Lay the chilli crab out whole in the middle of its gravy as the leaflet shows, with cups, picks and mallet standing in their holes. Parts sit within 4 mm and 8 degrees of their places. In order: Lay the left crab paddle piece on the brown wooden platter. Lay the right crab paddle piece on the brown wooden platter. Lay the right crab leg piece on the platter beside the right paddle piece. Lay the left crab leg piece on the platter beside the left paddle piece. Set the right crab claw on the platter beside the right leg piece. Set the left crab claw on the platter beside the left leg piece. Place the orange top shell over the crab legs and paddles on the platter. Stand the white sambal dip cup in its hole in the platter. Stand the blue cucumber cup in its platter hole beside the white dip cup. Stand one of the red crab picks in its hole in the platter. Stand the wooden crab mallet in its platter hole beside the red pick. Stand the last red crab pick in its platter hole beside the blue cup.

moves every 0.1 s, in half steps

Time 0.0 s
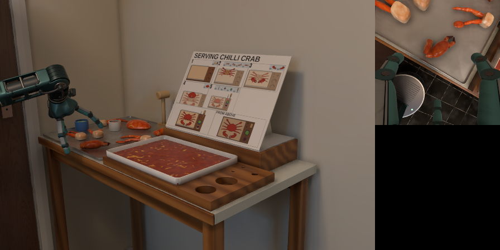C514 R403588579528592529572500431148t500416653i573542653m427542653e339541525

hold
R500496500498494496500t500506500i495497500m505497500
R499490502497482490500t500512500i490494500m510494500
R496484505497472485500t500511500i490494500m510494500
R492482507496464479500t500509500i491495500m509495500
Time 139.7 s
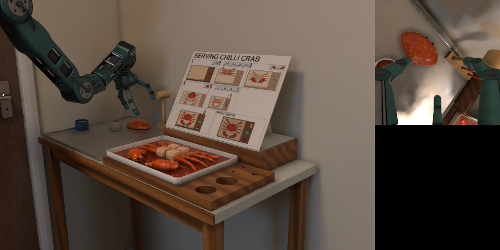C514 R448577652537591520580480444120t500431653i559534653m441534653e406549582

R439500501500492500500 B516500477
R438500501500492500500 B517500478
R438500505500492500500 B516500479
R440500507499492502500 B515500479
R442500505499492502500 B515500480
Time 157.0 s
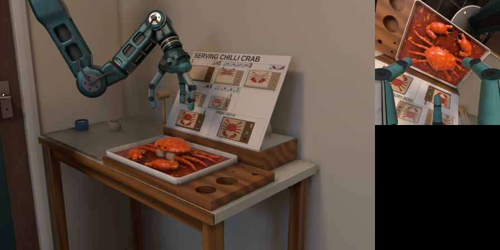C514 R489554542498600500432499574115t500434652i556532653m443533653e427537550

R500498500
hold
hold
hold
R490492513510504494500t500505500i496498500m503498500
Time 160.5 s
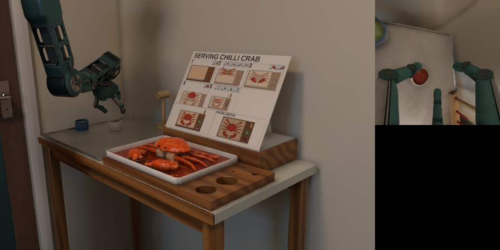C514 R422580661521574564593466510074t500454652i539523653m461523653e401541565

hold
R501500498
hold
hold
hold
R501520498499500502500
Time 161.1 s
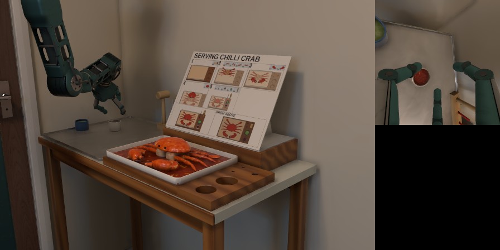C514 R422581661520574564594466510074t500454652i539523653m461523653e401541565

R499538497
R498542499
R498538499
R500532500
R500522500
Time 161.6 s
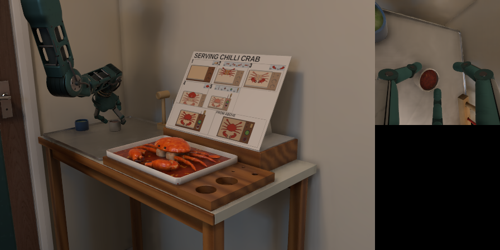C514 R422592660520575564594467510074t500454652i539523653m461523653e401541565

R500510500
R500504500
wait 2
Rt500503500i497498500m503499500
Rt500508500i493496500m507496500
Rt500512500i489494500m510494500
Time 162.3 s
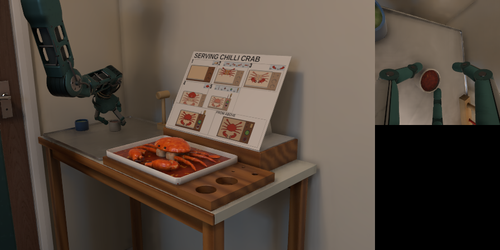C514 R422593660520575564594467510068t500458652i537521653m463521653e401541565

Rt500512500i490494500m510494500
Rt500503500i496497499m504498499
Rt500506498i493496497m510494497
Rt500511495i488493494m517490493
Rt500512496i488493495
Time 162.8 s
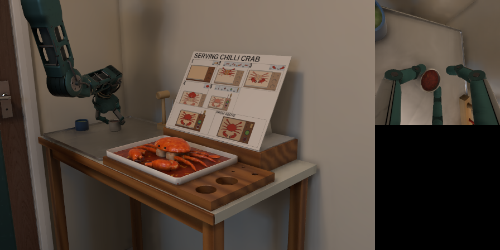C514 R422593660520575564594467510050t500464652i523513650m469518652e401541565

Rt500516495i490494496m519489493
Ri495497499m518490494
R500496500t500515496
R500488500
R500476500
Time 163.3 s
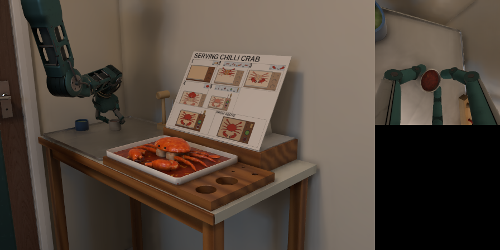C514 R422592661520574564594467510042t500464652i514508647m469518652e401541565

R499466497
R500460500
R500462500
R500466500
R500480500
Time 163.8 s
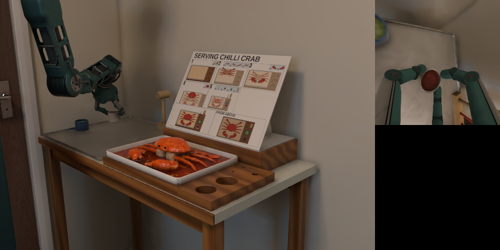C514 R422583660520575564594467510042t500464652i514508647m469518652e401541565

hold
hold
R521490475500508500500
R543478451500516500500
R557472435500520500500
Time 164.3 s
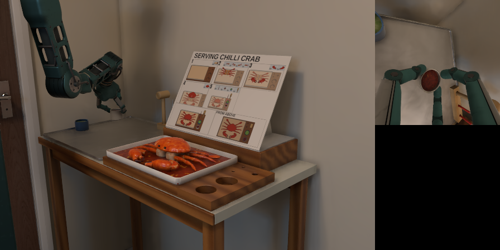C514 R427579655524575562594467504042t500464652i514508647m469518652e401541562

R564468426500524500500
R567468421500526500500
R565470420500528500500
R565472420500528500500
R566474418500528500500
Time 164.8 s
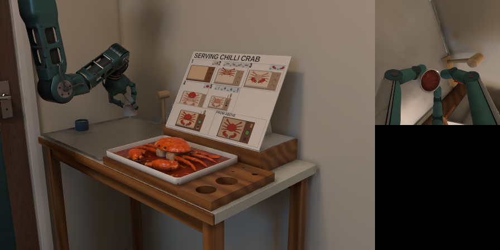C514 R445571633537574555593467481042t500464652i514508647m469518652e398543551

R567478416498530499500
R566482415498532499500
R564484414498532499500
R562488413498532499500
R563492412500532500500
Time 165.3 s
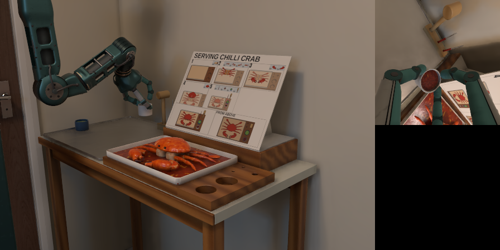C514 R463566609551575542584467456042t500464652i514508647m469518652e395543547

R563494412500532500500
R561496411498534499500
R561498411498534499500
R561498408498532499500
R559500407498532499500
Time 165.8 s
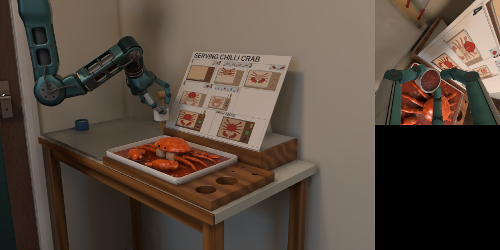C514 R479565583561575525567468433042t500464652i514508647m469518652e397543546

R556502408498530499500
R553502406498530499500
R550502402500528500500
R547502403500526500500
R546502402498526499500
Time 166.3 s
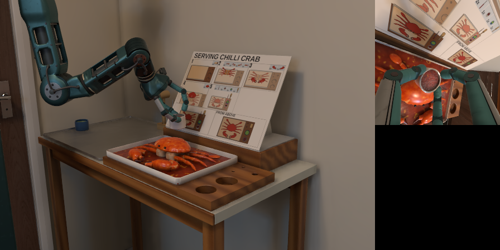C514 R494565556566575508547468418042t500464652i514508647m469518652e404543544

R542504400498524499500
R538506400500522500500
R534508398500522500500
R530512397498522499500
R527518398498520499500
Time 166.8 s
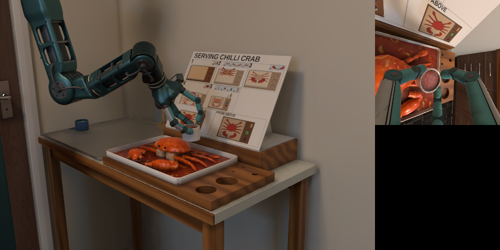C514 R503568527566575493528467410042t500464652i514508647m469518652e412541538

R525524397498520499500
R521528397498520499500
R517532400499520502500
R516538401499520502500
R515542408501520503500
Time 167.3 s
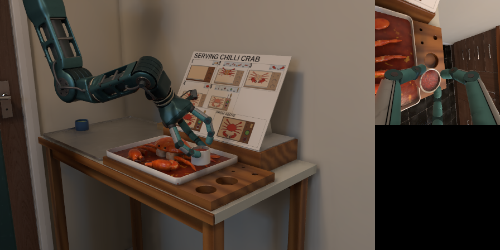C514 R509577498564575481511467406042t500464652i514508647m469518652e420537529

R514542418501520503500
R508538440501514503500
R504532463501508503500
R502516485501504503500
R499502497
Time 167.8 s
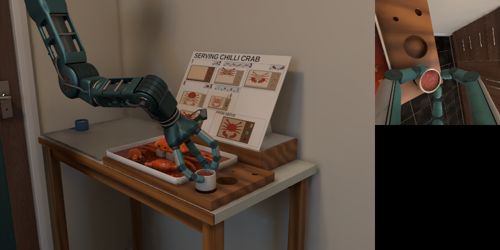C514 R511586484559577475501469405042t500464652i514508647m469518652e425534522

hold
R499500502
hold
R501500503
R503502504497500501500
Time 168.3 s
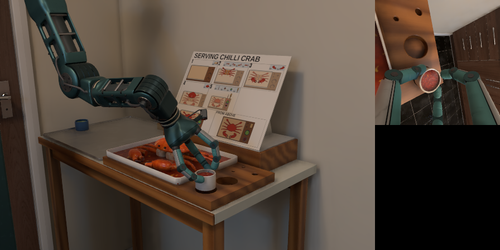C514 R511586484559577475501468405042t500464652i514508647m469518652e425534522

R501506503
R499510502
R500510500
R500510500
R500510500
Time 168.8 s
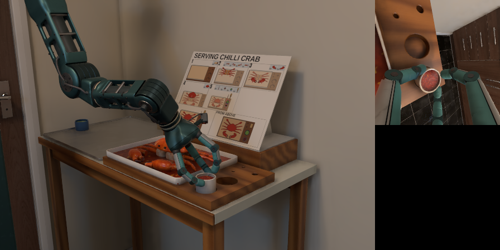C514 R511589484559577474501467405042t500464652i514508647m469518652e425534522

R500510500
R499510502
R499510502
R500512500
R500510500
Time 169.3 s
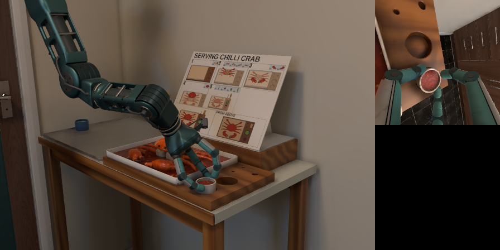C514 R511592484559577474501467405042t500464652i514508647m469518652e425533522

R498506499
hold
hold
Rt500514496m516490495
Rt500506498m507495498
Rt500499500m501500500
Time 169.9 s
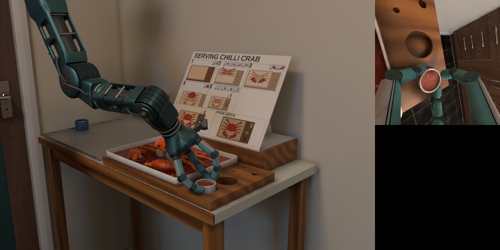C514 R511593484559577474501467405042t500464652i514508647m468518652e425533522

Ri501501500m499500500
Rt500499500i502501500m499501500
Rt500499500i503502501m498501500
Rt500497500i504502501m497502500
Rt500493500i514508504m494503500
Rt500494500i517510504m496502500
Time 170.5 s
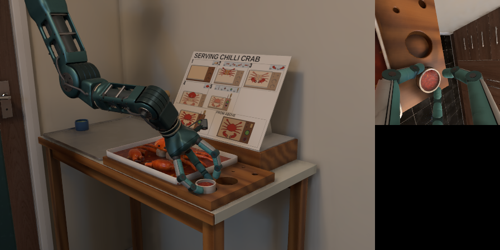C514 R511593484559577474501467405054t500459652i520511648m464521653e425533522

Rt500498500i515509504m499500500
Rt500501500i509505502
R500490500t500502500i505503501
R502472501
R500462500
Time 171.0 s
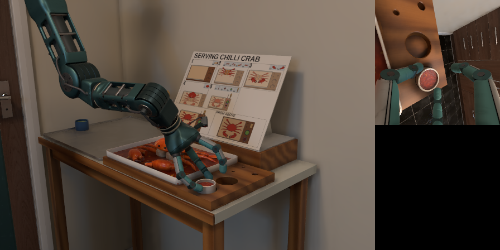C514 R511590484559577474501468405067t500458652i535520652m463521653e425534522

R499460502
R500470500
hold
hold
hold
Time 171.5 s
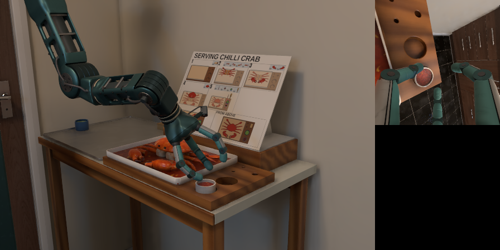C514 R511584484559577474501468405067t500458652i536521652m463521653e425534522

R495472513500496500500t500499500i502501500m499500500
R487446532502492501500t500493500i506504500m495503500
R476442555502488501500m494503500
R467448576500488500500i505503500
R462456589500488500500
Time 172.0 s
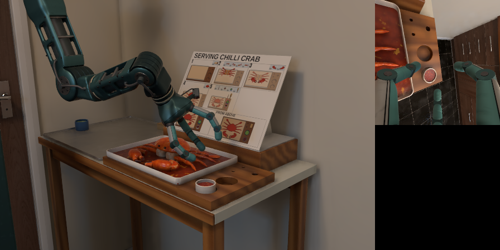C514 R506572496560577479509468406080t500451652i541524652m458524653e420537527

R460464592500486500500
R459472594498486499500
R457476593499486497500
R456478595502486497500
R455480594502486497500
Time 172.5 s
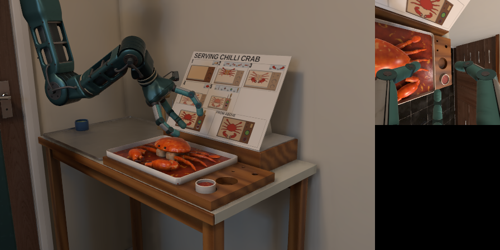C514 R495564522564576487520467408081t500451652i542524652m458524653e408542539

R453484593502486497500
R452486595505484496500
R453488593506484497500
R451488592506484497500
R449490591509482496500
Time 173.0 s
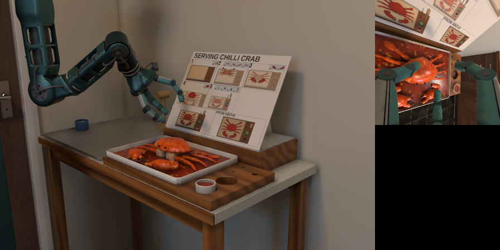C514 R482560548567574498532469410081t500451652i542524652m458524653e392543546

R448492590511482497500
R446492589510482499500
R444494588512482500500
R444496588512480502500
R442496587511480504500
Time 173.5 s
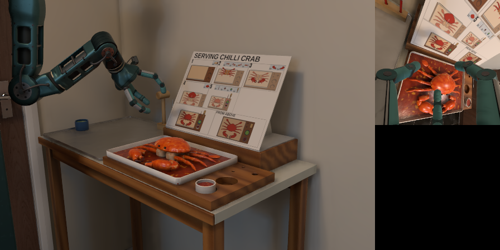C514 R467558574567573517546477414081t500451652i542524652m458524653e378542545

R442496587511480504500
R441498586510480506500
R440498583510480508500
R437500584508482507500
R437502584505482507500
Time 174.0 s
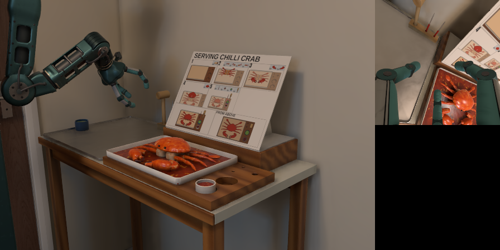C514 R451557598558574534562487422081t500451652i542524652m458524653e376541536

R435502583502482508500
R434502582501484507500
R432506581497486505500
R431508583494486503500
R429508582495486502500
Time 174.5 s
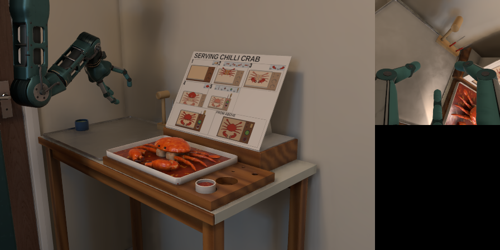C514 R434558619550577540572489431081t500451652i542524652m458524653e387542535

R427510578493488501500
R425510577490490497500
R423512576491490495500
R424516574492490493500
R423520572491490491500
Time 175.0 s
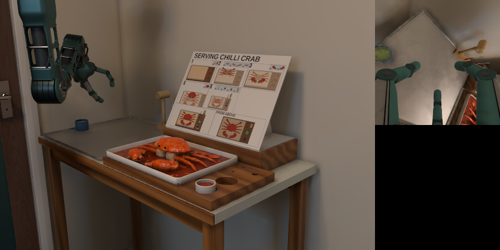C514 R414561641548579538577482439081t500451652i542525652m458524653e394543552

R422524571491490491500
R423530569494490490500
R427536565494490490500
R437548556496488491500
R447556546499488493500
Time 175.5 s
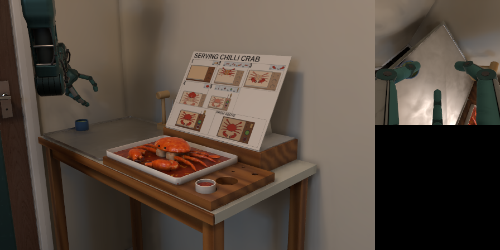C514 R392572662554576537580468449081t500451652i542525652m458524653e388540569

R467556527501490494500
R487548511
R499528502
hold
hold
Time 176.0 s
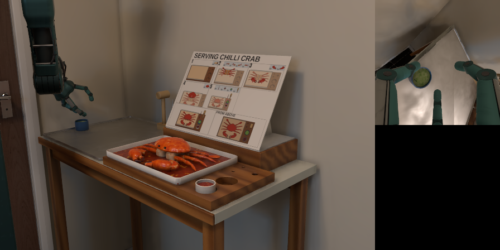C514 R387581665554574539581466452081t500451652i542525652m458524653e387539571

R500500500
R500504500
R500518500502498501500
R500534500
R501540498
